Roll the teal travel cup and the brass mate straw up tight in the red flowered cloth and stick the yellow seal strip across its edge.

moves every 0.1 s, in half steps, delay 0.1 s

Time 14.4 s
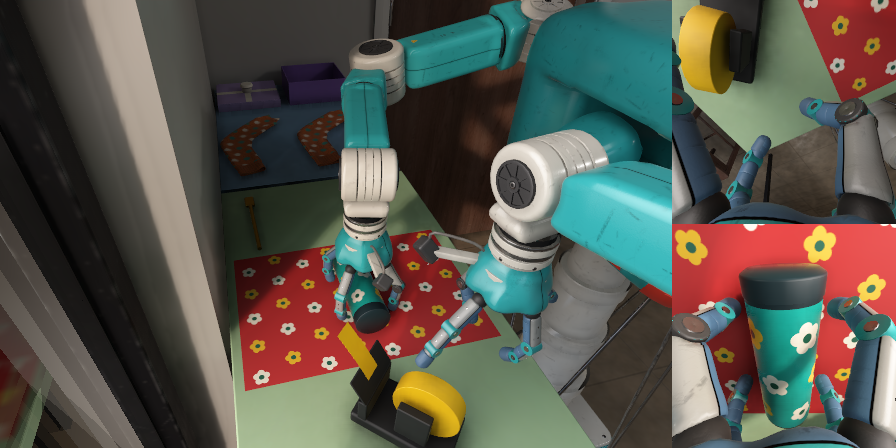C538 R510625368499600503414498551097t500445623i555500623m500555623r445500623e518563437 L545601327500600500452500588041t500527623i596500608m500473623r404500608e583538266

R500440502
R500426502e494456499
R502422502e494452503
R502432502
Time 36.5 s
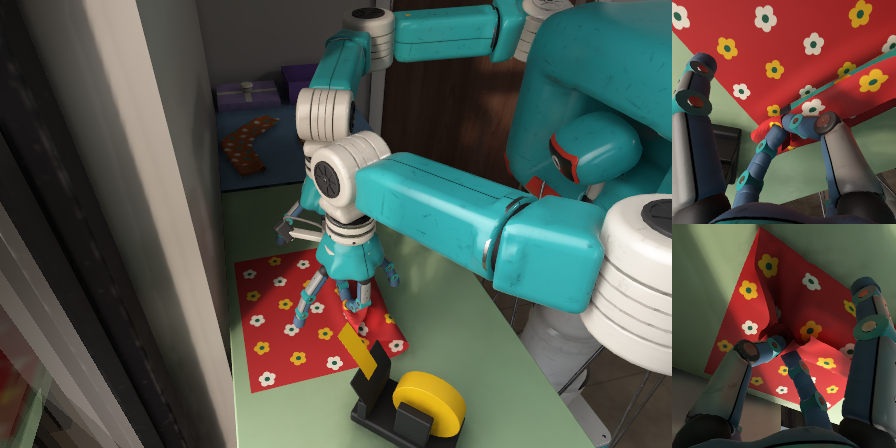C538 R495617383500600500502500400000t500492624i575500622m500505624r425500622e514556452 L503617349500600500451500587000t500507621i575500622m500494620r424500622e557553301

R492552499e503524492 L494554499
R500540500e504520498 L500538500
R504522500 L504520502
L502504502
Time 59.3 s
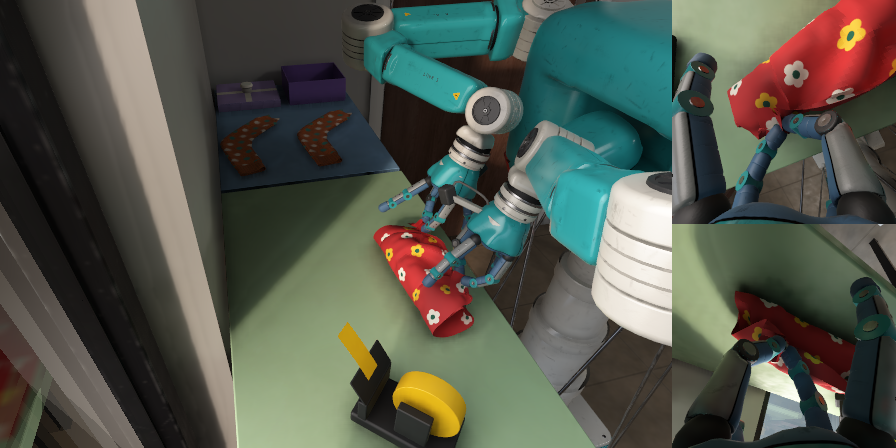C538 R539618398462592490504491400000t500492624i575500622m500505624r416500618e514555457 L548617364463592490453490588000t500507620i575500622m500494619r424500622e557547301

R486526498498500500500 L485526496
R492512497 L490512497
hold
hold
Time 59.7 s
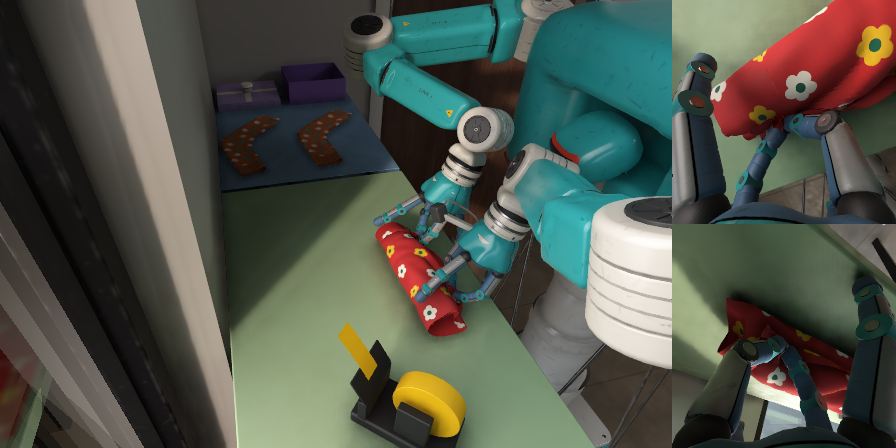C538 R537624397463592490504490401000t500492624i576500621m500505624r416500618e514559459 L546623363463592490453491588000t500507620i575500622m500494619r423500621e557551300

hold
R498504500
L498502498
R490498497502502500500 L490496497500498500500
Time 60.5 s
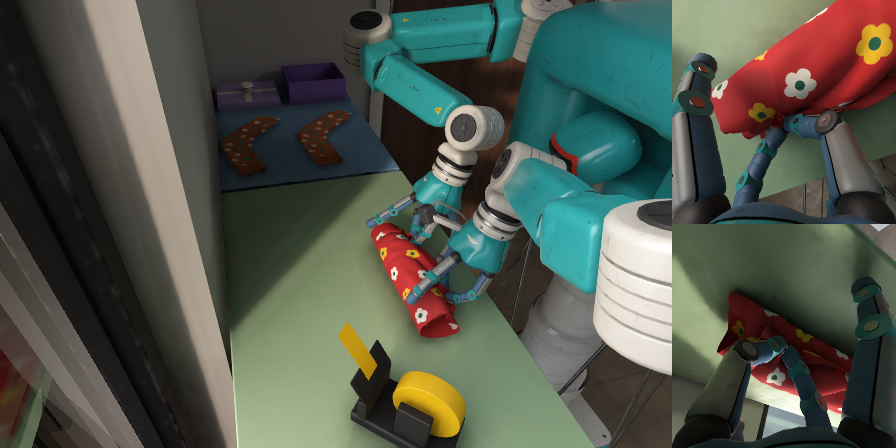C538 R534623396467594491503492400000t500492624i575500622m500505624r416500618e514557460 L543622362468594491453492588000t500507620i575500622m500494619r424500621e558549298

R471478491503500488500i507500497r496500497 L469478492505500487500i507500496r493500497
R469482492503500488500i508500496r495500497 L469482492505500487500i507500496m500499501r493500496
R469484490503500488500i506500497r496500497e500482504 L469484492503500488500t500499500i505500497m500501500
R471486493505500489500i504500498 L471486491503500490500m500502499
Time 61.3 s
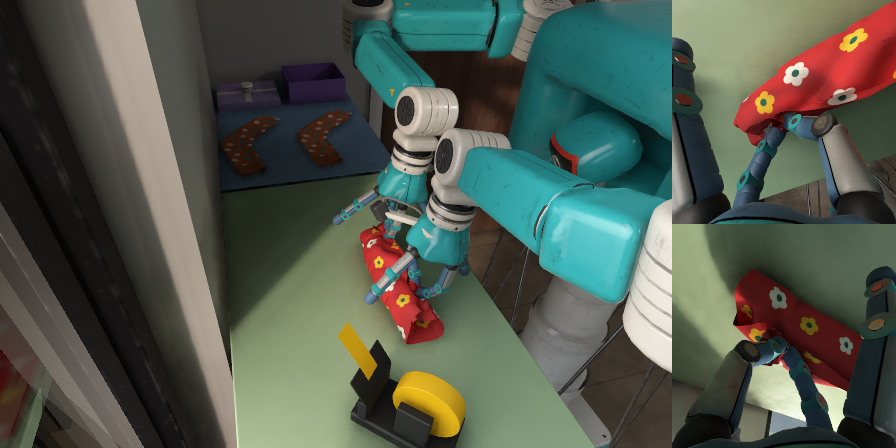C538 R522617393483598496502496400000t500493624i585500617m500506625r411500614e514551464 L531616359483598496451496587000t500506623i594500610m500493623r407500611e560546294

Rr501500500 L502498500500500500500t500495500m500506501
Lt500495500m500506502
Rr501500501 Lt500496498m500507500
Rr502500502 Lt500490495i499500501m500510494r500500501
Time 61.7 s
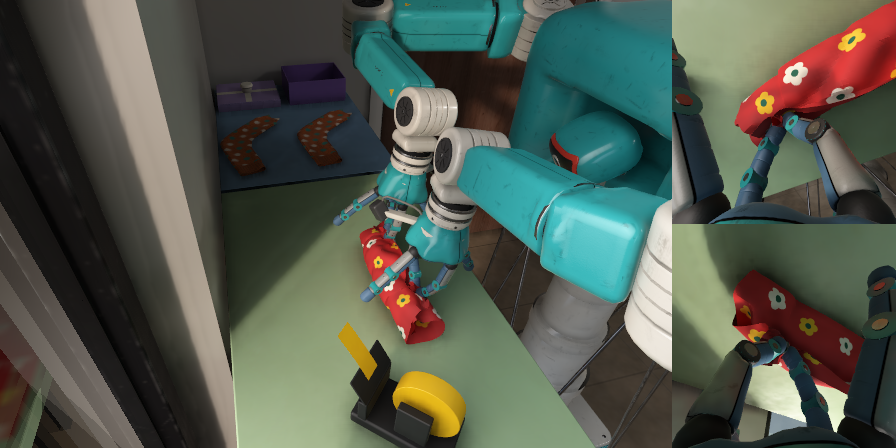C538 R522617393483598496502496400000t500493624i585500617m500506625r412500615e514551464 L531616359483598496451495587000t500507626i596500608m500494626r404500608e560546294

Lt500485492i496500503m500516490r502500502
Rr500500499 Li493500505m500516490r505500504
Rr497500498 Lr505500504
Li495500504r505500504
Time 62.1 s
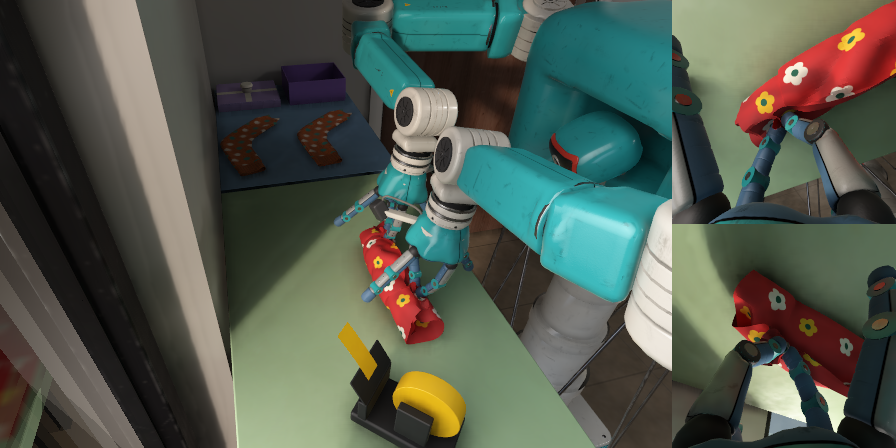C538 R522617393483598496502496400000t500493624i585500617m500506625r413500616e514551464 L531616359483598496451495587000t500506625i591500612m500494626r407500611e560546294

Li494500504r505500504
R500498502t500502498i502500499m500494497r497500498 L502502498t500489494i496500503m500514492r504500503
R501498506t500489500i505500496m500509499r497500497 L505502495t500501497i502500499m500501496r499500499
R501496510t500475500i509500493m500525500r496500497 L507500493t500515499i508500494m500486498r494500495
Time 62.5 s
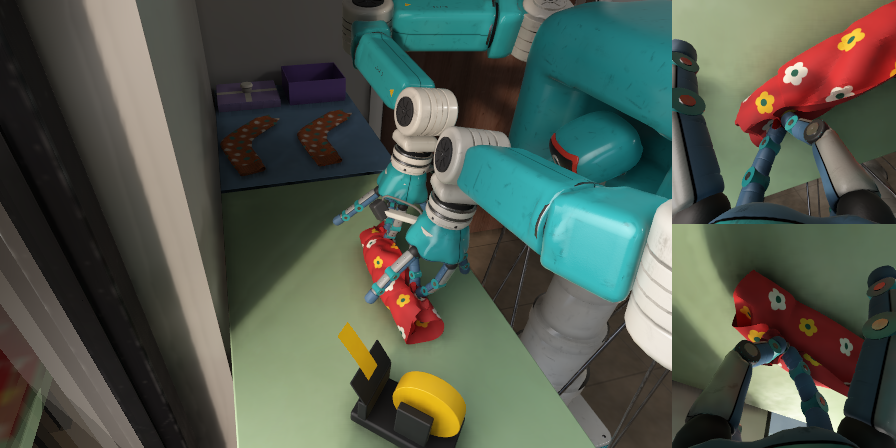C538 R522617393483598496502496400000t500493624i586500616m500506624r410500614e514551464 L531616359483598496451495587000t500506625i586500616m500494626r411500614e560546294

R501494510t500472500i508500494m500531500r495500496 L507498491t500520499i509500493m500482498r492500494
R503494510t500479499m500525500r495500496 L507496493t500518499i505500496m500481499
R503494510i503500498m500514499 L507494493t500508499i505500495m500488500
R503488510i502500498 L507488493498500500500i503500497
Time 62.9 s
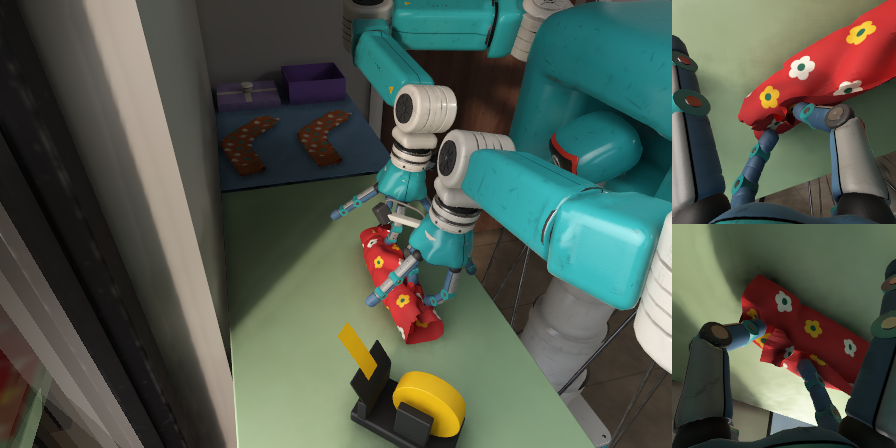C538 R522617395483598496502496400054t500466624i595500610m500533624r405500610e514550466 L532616357483599496451495587032t500524623i593500611m500479623r404500609e561546292

R507478511 L511476495i503500497m500498500
R507466509i501500499 L510466497i502500498
R505458505 L506460499i502500498
R493460523500506498500 L493450491500496498500e507464495
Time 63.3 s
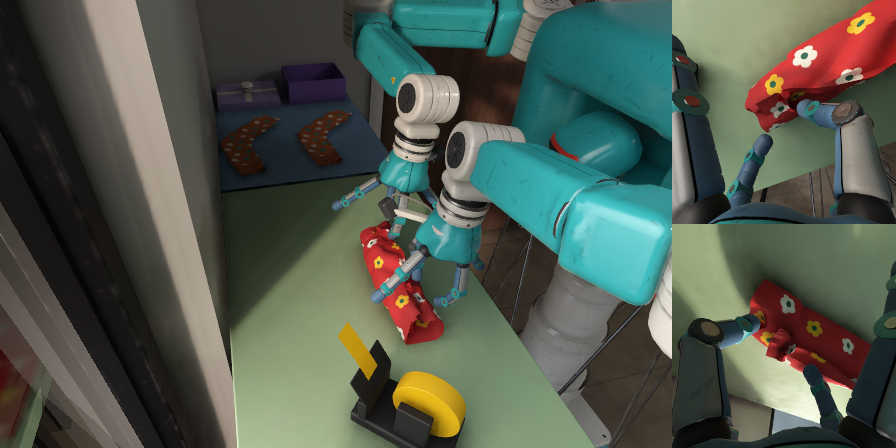C538 R523613397483598496502496400060t500463623i596500609m500536623r404500609e514548468 L534612356483598495451496587036t500525623i593500611m500475623r404500608e562543291

R474464555501518492500 L473432479499490494500
R460470589501530488500 L449434462496478486500i502500498
R450476608500536486500e533480611 L425458442493464479500i502500498
R450482608502536486500e540480602 L412478432491458473500i502500498
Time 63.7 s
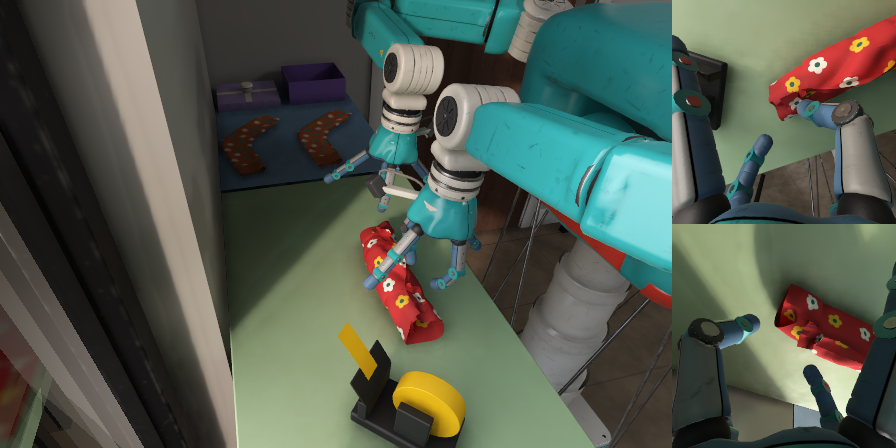C538 R517605411489599498486496401060t500463623i596500608m500537623r404500609e519543486 L526599350491599492441501581036t500525623i592500613m500475623r404500609e563535290

R455486598502534486500e540480584 L410488432491458473500i502500498
R463488581501528488500e536490566 L418492435493460475500
R473484560499520492500 L425484442494464481500
R486494540501514494500 L442492452494470485500i504500497
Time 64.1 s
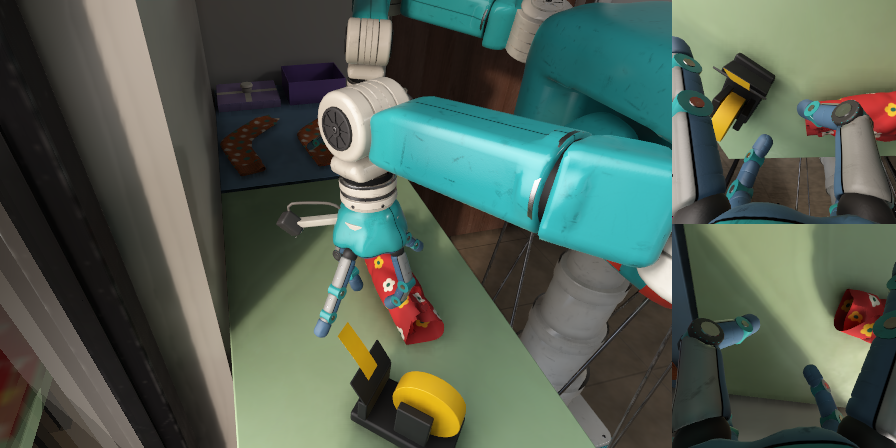C538 R509602429497600499465499406060t500463623i596500608m500537623r404500609e525540499 L510596337511599488423517562036t500525623i590500614m500475623r404500609e559537297

R492496517 L458494467495480491500
L473496479497488494500
L489496489498494498500i503500497
R504496500 Li503500497
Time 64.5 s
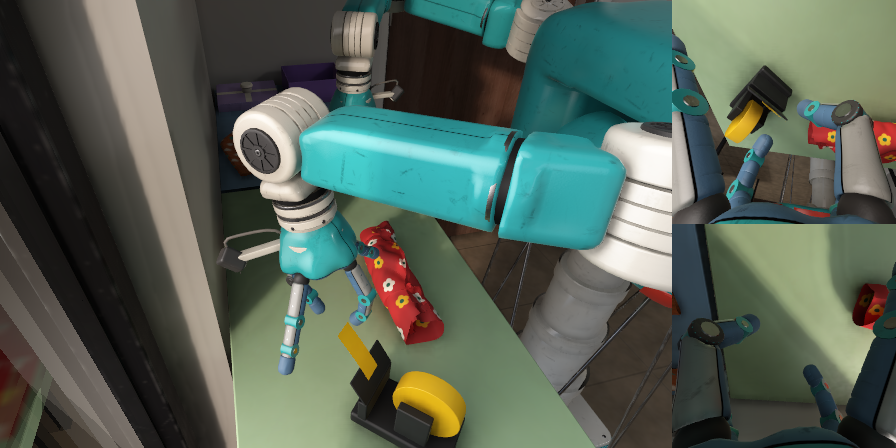C538 R507602434500600500459500409060t500463623i596500608m500537623r404500609e527539502 L500595329522597488416526548036t500525623i593500612m500475623r404500609e555540308

L502496500i503500497
L502496500500500500500i502500498
hold
hold
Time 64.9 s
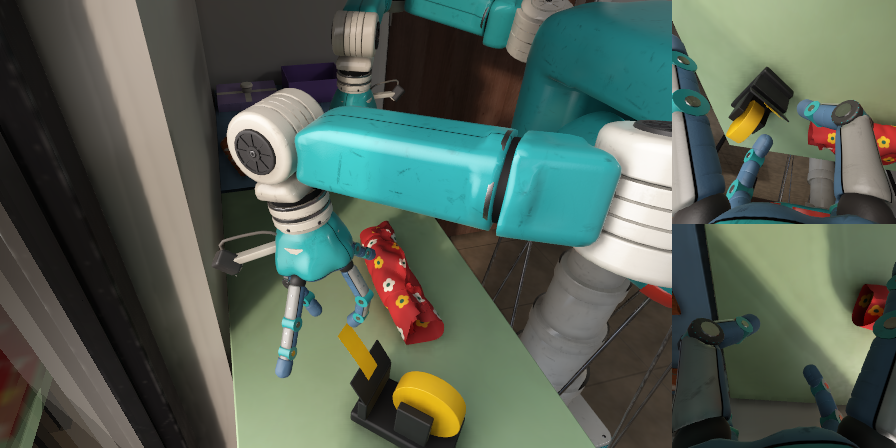C538 R507602434500600500459500409060t500463623i596500608m500537623r404500609e527539502 L500595329523597487416526547036t500525623i592500612m500475623r404500609e555540309

L508508499i504500496
L514518496
L517526492500498500500
L519530490500496500500
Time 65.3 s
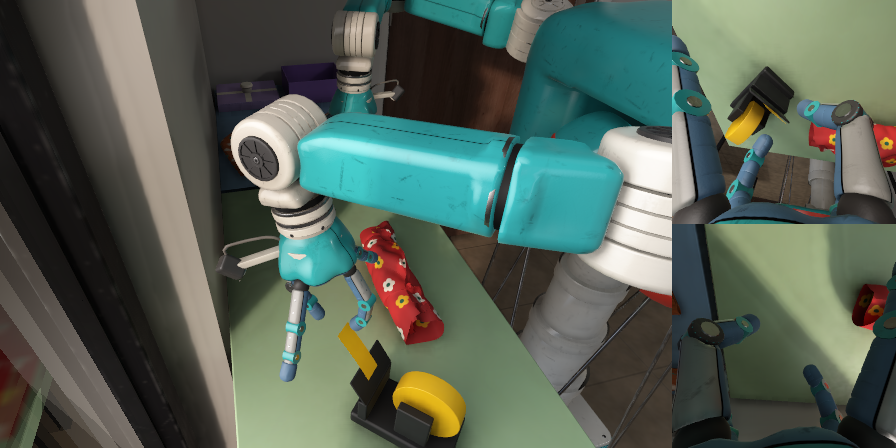C538 R507602434500600500459500409060t500463623i596500608m500537623r404500609e527539502 L501597329523597487416526547036t500525623i592500612m500475623r404500609e556541306

L519528492
L515522494
L510510497
hold
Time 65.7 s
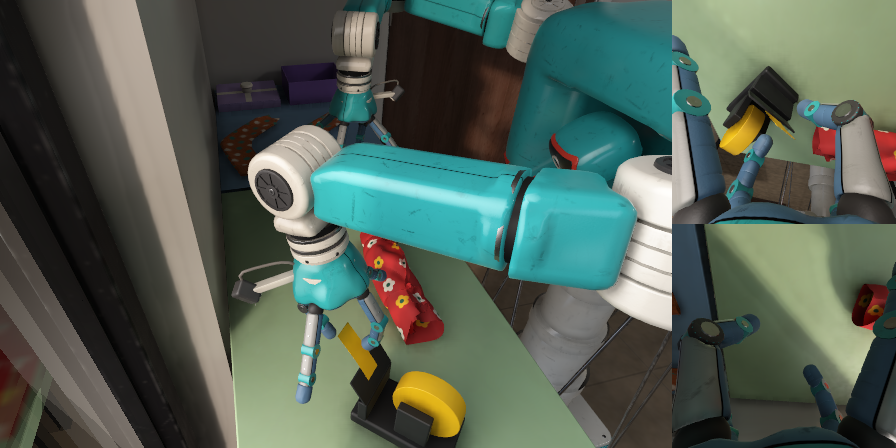C538 R507601434500600500459500409060t500463623i596500608m500537623r404500609e527539502 L505604327523597488415526546036t500525623i592500612m500475623r404500609e557544301

L502498500
hold
Lt500496500m500504500
Lt500495500
Lt500495500m500504500
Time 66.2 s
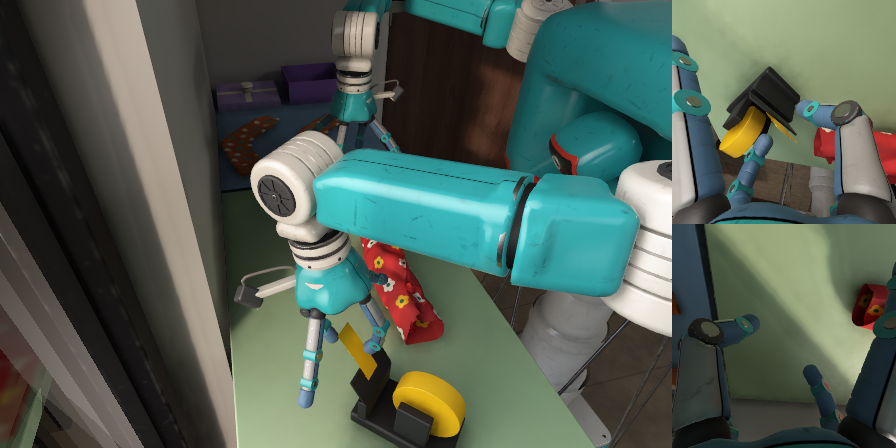C538 R507602434500600500459500409060t500463623i596500608m500537623r404500609e527539502 L505604326523597488415526546033t500523623i592500612m500477623r404500609e557544301

Lt500495500m500505500
Lt500495500m500505500
Lt500495500
Lt500495500m500505500
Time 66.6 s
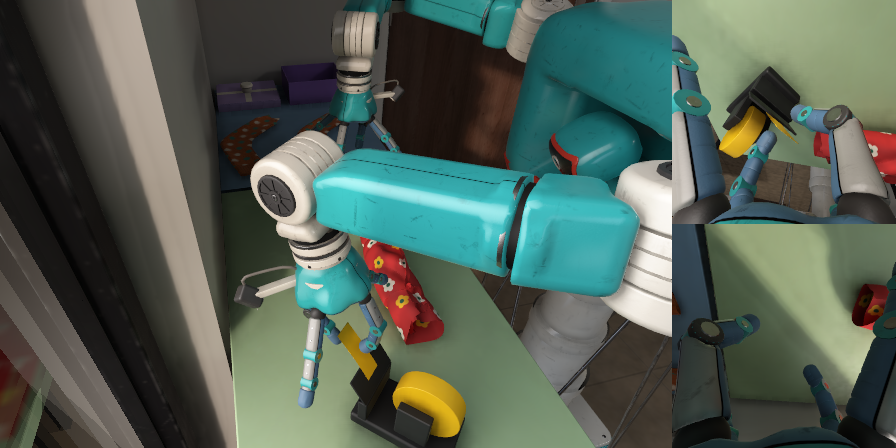C538 R507602434500600500459500409060t500463623i596500608m500537623r404500609e527539502 L505604326523596488415526546021t500516623i592500612m500482623r404500609e557544301

Lt500495500m500505500
Lt500495500m500505500
Lt500495500m500505500
Lt500495500m500505500
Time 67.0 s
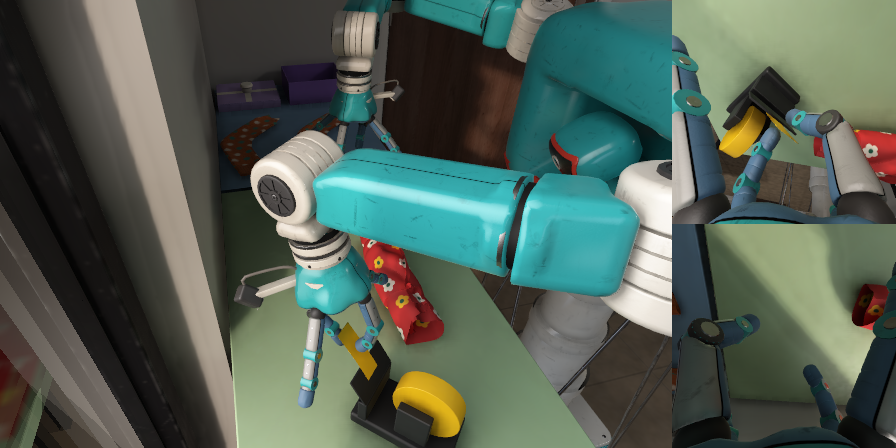C538 R507602434500600500459500409060t500463623i596500608m500537623r404500609e527539502 L505604326523597488415526546010t500510623i592500612m500487623r404500609e557544301

Lt500495500m500505500
Lt500495500m500505500
Lt500495500m500506500
Lt500495500m500506500
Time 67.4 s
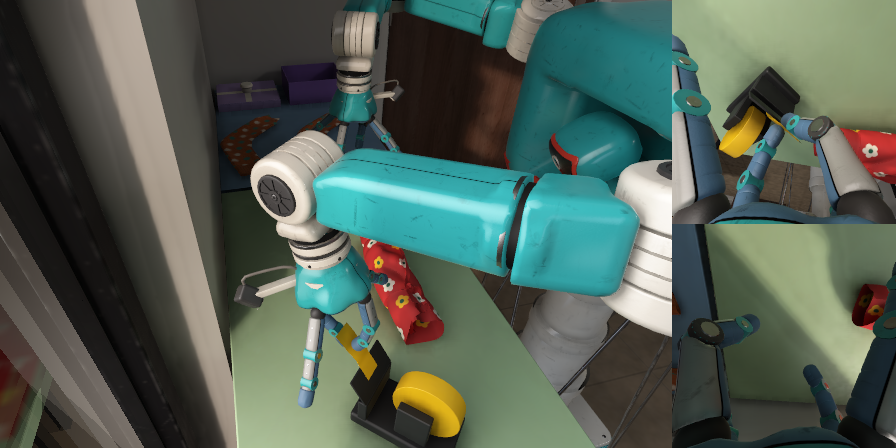C538 R507602434500600500459500409060t500463623i596500608m500537623r404500609e527539502 L505604326523597488415526546000t500505623i592500612m500492624r404500609e557544301

Lt500494499m500508501
Lm500509500
Lt500493497m500511497
Lt500488493i502500498m500518490r502500502
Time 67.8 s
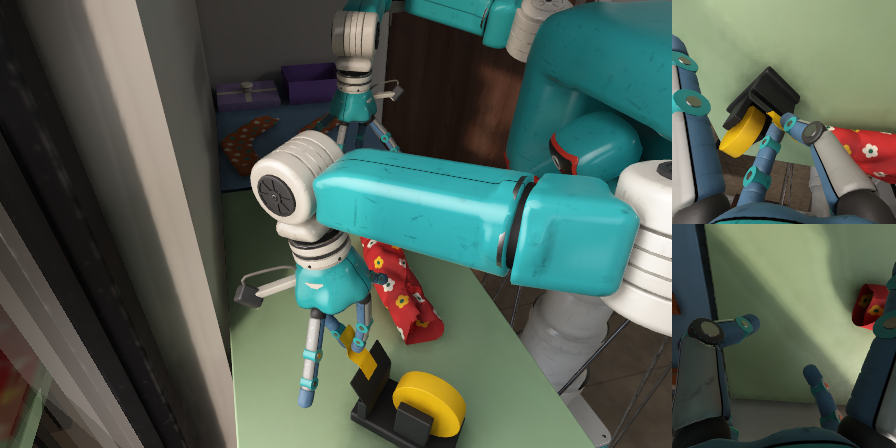C538 R507602434500600500459500409060t500463623i596500608m500537623r404500609e527539502 L505604326523597488415526546000t500505626i592500612m500493628r404500609e557544301

Lt500482489i499500501m500526484r505500504
L502494500t500480488i497500503m500528482r507500505
L506482497i496500503r506500505
L511468495500500502500i496500503r505500504
L515456494t500481488i496500503r506500504
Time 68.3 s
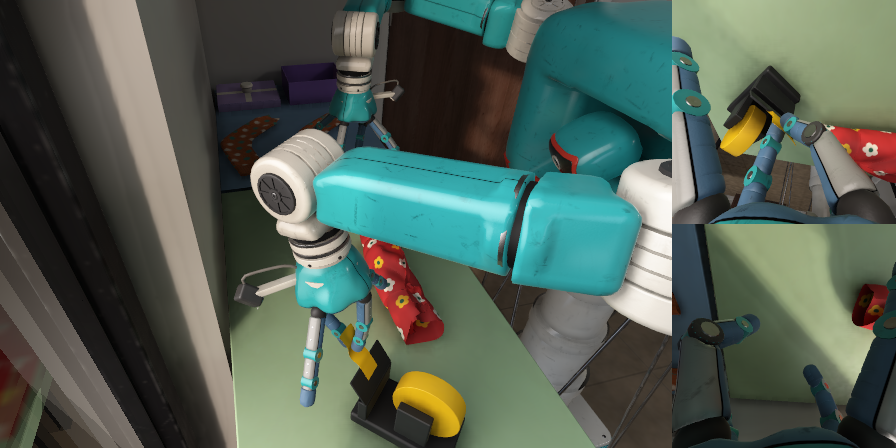C538 R507602434500600500459500409060t500463623i596500608m500537623r404500609e527539502 L505603326523596488415526546000t500504625i589500615m500493627r410500613e557543300

L512444497i496500503
L510442503498504500500i498500502r505500503
L511452509496514500500r506500503
L514472518494526501500r506500503
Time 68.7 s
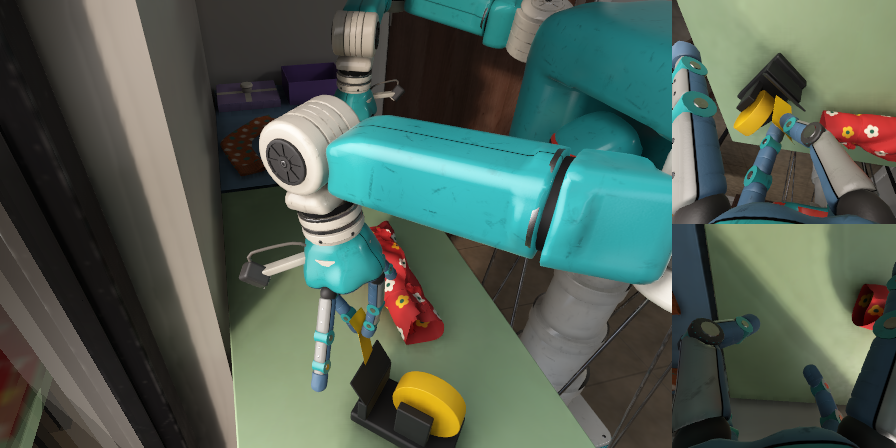C538 R507601434500600500459500409060t500463623i596500608m500537623r404500609e527539502 L508594325522597487415526547000t500504625i585500617m500493628r416500617e559537297

L516490530490540501500
L521498542486552502500r505500502
L524500548484560502500i501500499r504500502
L526498551484564502500
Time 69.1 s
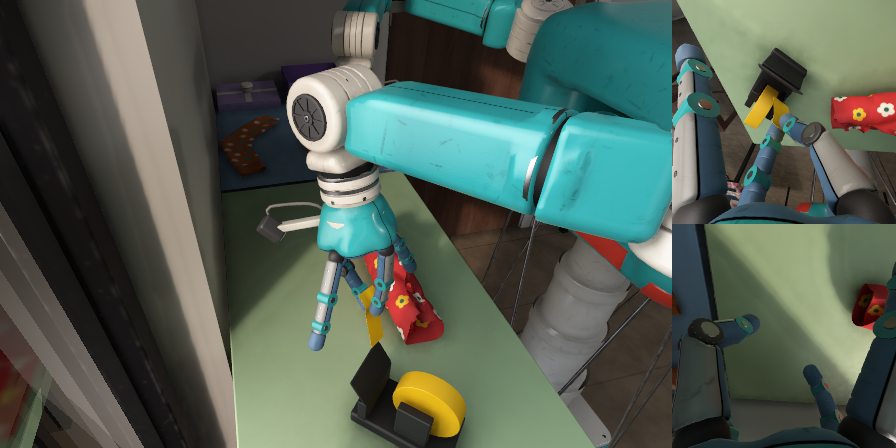C538 R507602434500600500459500409060t500463623i596500608m500537623r404500609e527539502 L511590332515595472435530569000t500504625i583500619m500493628r422500621e559533301

L526500551482568504500
L526500553482568504500
L528500553484568502500
L528498553484568502500
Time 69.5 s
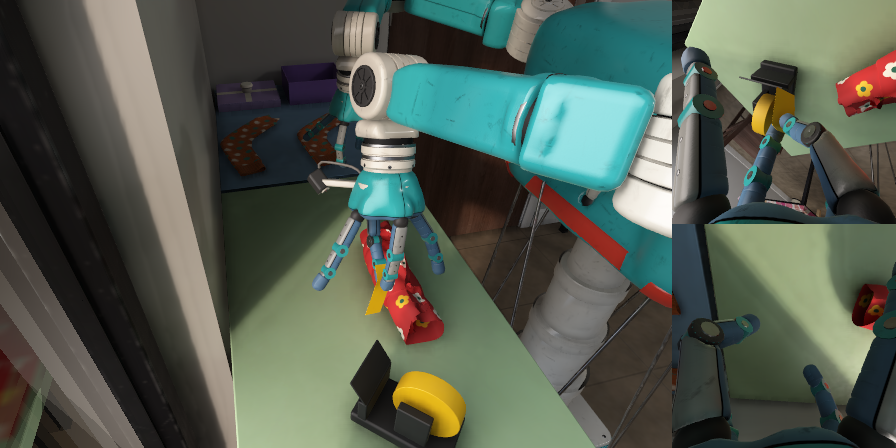C538 R507602434500600500459500409060t500463623i596500608m500537623r404500609e527539502 L516591343495590458474540588000t500504625i581500620m500493628r425500622e558529307

L528498551482568502500
L526498551482568502500
L526500549484568502500
L528500549484568504500
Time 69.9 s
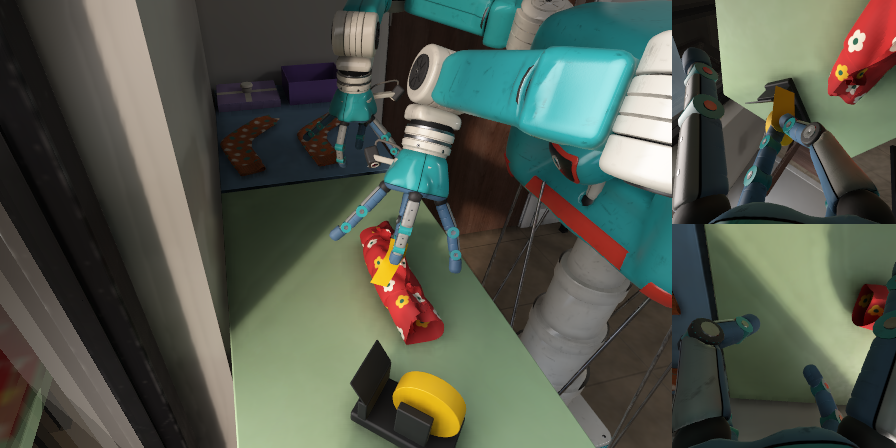C538 R507602434500600500459500409060t500463623i596500608m500537623r404500609e527539502 L520591353474585454514550585000t500504625i580500620m500493628r425500622e557527311

L528500549484568504500
L526498549482568502500
L526500547482566502500
L525504545486560502500
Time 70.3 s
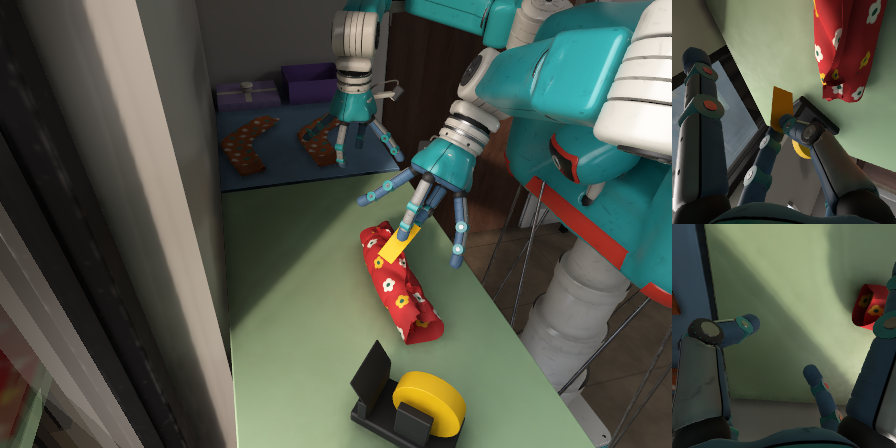C538 R507601434500600500459500409060t500463623i596500608m500537623r404500609e527539502 L526591365449578464555562557000t500503625i580500620m500493628r425500622e558523317

L523512540488552501500
L518524534490544501500
L516532530492536501500
L512528521494524501500
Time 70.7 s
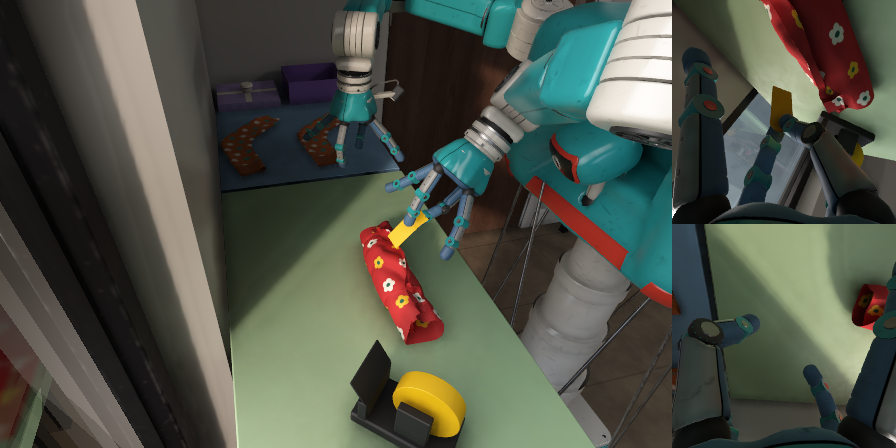C538 R507601434500600500459500409060t500463623i596500608m500537623r404500609e527539502 L530596373437575479570566527000t500503625i580500620m500493628r425500622e557524320

L510518513496514500500
L505510507498506500500
L502502504500502500500
hold
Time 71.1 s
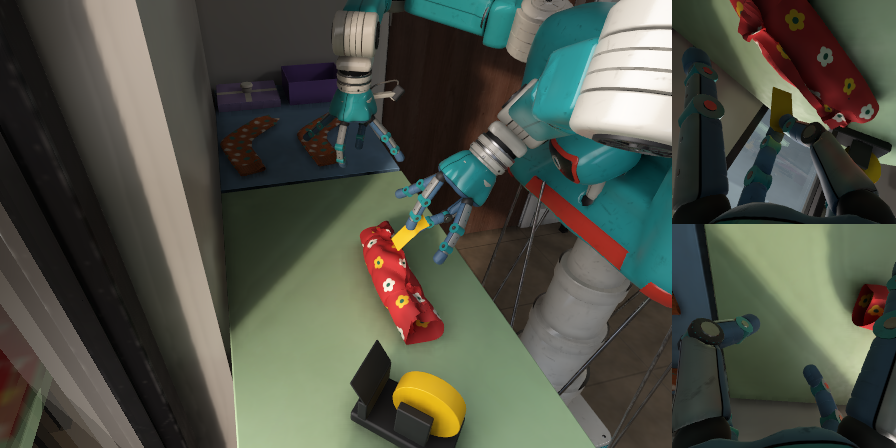C538 R507601434500600500459500409060t500463623i596500608m500537623r404500609e527539502 L531600376435574483572567519000t500503625i580500620m500493628r425500622e556525322

hold
L493508493
L488522487
L486530485
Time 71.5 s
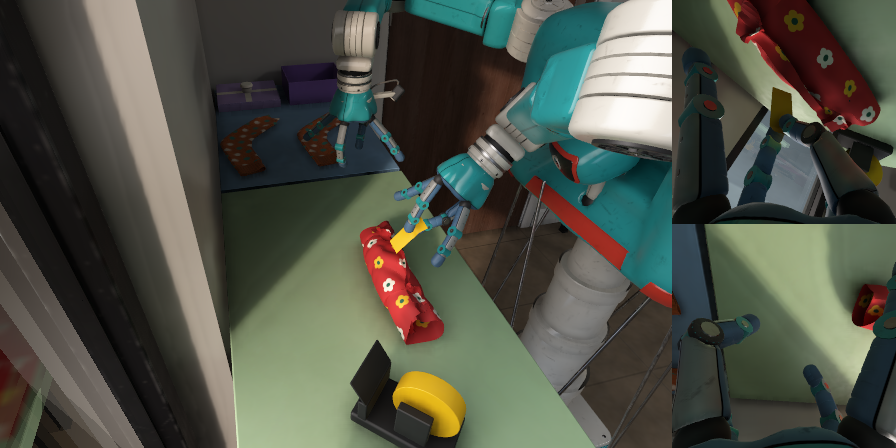C538 R507601434500600500459500409060t500463623i596500608m500537623r404500609e527539502 L529602375435574483572567519000t500503625i580500620m500493628r425500622e556527321

L491530489
L500530496
L508528501
L515528504
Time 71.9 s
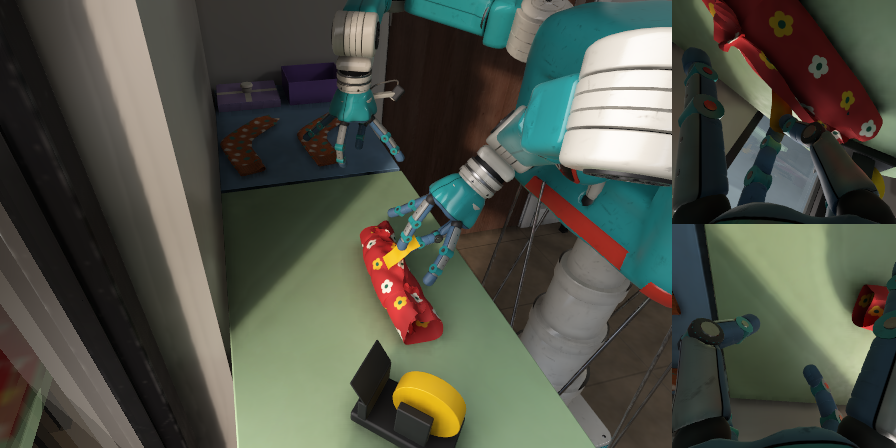C538 R507601434500600500459500409060t500463623i596500608m500537623r404500609e527539502 L528608373435574483572567519000t500503625i580500620m500493628r425500622e555530320

L519528506
L517528504
L514530502
L510530503
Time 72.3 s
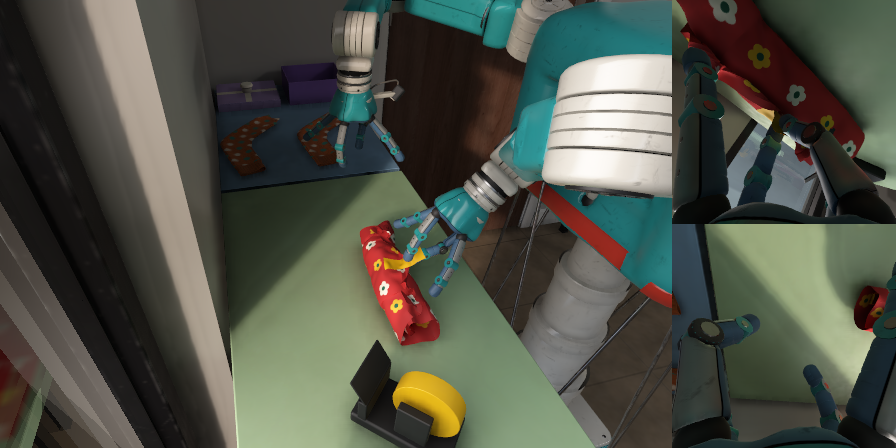C538 R507601434500600500459500409060t500463623i596500608m500537623r404500609e527539502 L531615374435574483572567518000t500503625i580500620m500493628r425500622e554535323

L508526503
L504514502
hold
hold
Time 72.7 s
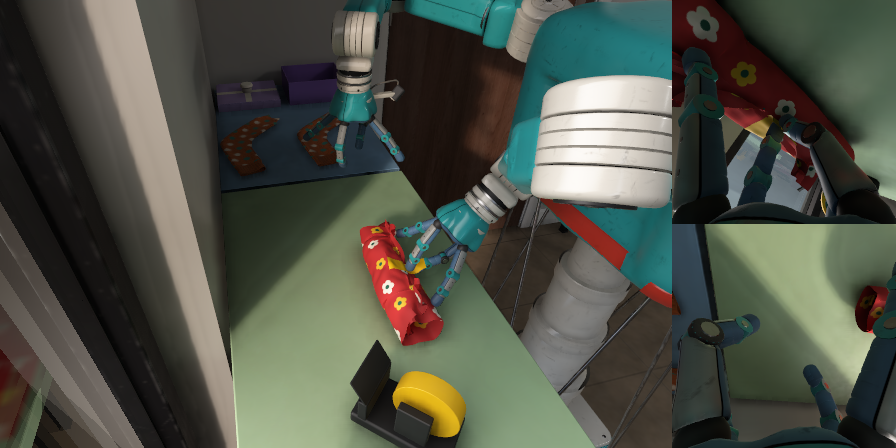C538 R507601434500600500459500409060t500463623i596500608m500537623r404500609e527539502 L533620374435574483572567518000t500503625i580500620m500493628r425500622e553540325

L500498500
hold
hold
hold
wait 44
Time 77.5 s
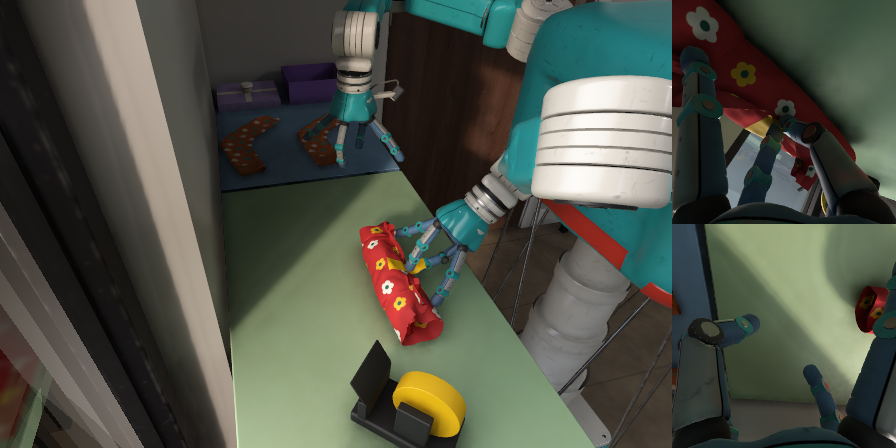C538 R507601434500600500459500409060t500463623i596500608m500537623r404500609e527539502 L533620374435574483572567518000t500503625i581500620m500493628r425500622e553539325

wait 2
Li504500498
L498496500t500486491m500524485r497500499
L496494500t500500496i508500494m500508492r489500494
L496494500t500514498i511500492m500491495r485500491
L496494500t500519500m500486496r485500490
